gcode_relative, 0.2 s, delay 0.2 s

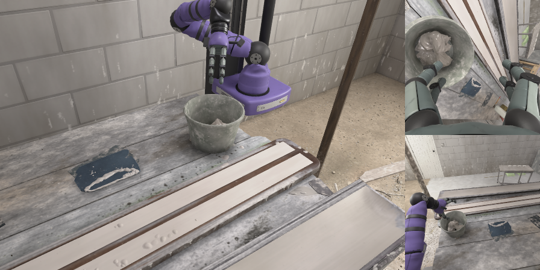R 244 -362 281, 49 -38 -79, 62 -48 62, 110, tips 18 -63 146, 18 63 146, -18 63 146, -18 -64 146. Camera 1027 -959 752, -66 46 -59, 55 83 3

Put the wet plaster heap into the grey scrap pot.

M2
